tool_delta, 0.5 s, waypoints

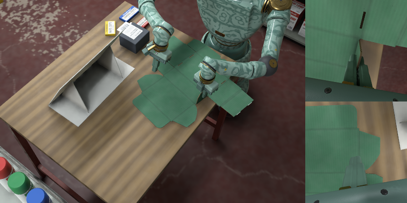R 18 1334 1058, -16 97 -20, -80 -1 60, 0. L 245 1411 968, 0 100 1, 66 0 -75, 2. Base. Camera 1459, 0 84 55, 100 -1 0

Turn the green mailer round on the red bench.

R501500500 L500500500500500500553 B500500500
